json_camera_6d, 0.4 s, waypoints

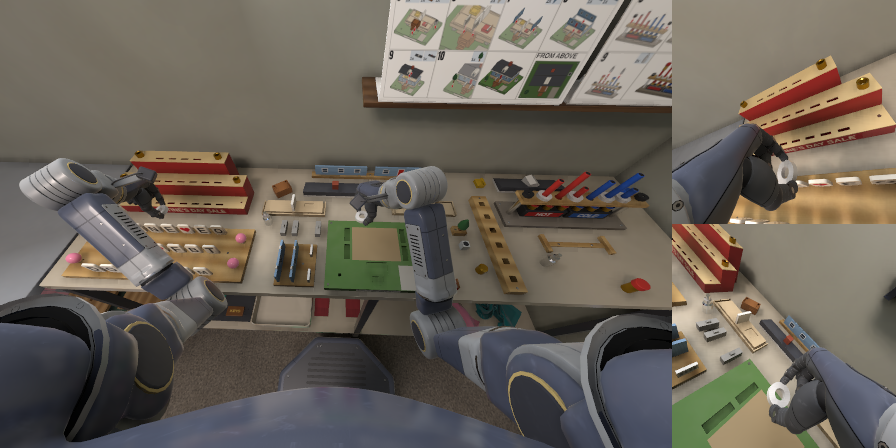R 73 -26 616, -10 59 80, -35 -78 53, 19, tips 15 23 124, 15 69 125, 7 45 63, -10 42 56, -22 42 51. L -477 -44 609, 2 55 83, 35 78 -52, 18, tips 14 -23 124, 15 -68 126, 6 -45 63, -10 -43 56, -22 -42 51. Base. Camera 610, 0 -56 -83
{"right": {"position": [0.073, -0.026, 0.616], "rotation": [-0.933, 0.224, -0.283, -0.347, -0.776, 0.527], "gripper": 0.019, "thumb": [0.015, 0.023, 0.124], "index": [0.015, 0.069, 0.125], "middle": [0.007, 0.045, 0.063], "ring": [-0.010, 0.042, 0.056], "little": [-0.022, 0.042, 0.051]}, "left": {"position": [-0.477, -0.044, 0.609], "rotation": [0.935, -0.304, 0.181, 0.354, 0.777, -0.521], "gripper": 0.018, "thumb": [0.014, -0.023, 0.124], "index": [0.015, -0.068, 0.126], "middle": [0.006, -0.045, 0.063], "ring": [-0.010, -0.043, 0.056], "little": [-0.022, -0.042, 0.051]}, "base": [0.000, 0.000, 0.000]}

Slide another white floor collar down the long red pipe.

{"right": {"position": [0.146, -0.030, 0.619], "rotation": [-0.933, 0.234, -0.273, -0.348, -0.776, 0.525], "gripper": 0.004, "thumb": [0.016, 0.035, 0.122], "index": [0.017, 0.056, 0.122], "middle": [0.007, 0.045, 0.063], "ring": [-0.010, 0.042, 0.056], "little": [-0.022, 0.042, 0.051]}, "left": {"position": [-0.477, -0.043, 0.609], "rotation": [0.935, -0.304, 0.182, 0.353, 0.773, -0.527], "gripper": 0.003, "thumb": [0.016, -0.036, 0.122], "index": [0.017, -0.055, 0.123], "middle": [0.006, -0.045, 0.063], "ring": [-0.010, -0.043, 0.056], "little": [-0.021, -0.042, 0.052]}, "base": [0.000, 0.000, 0.000]}
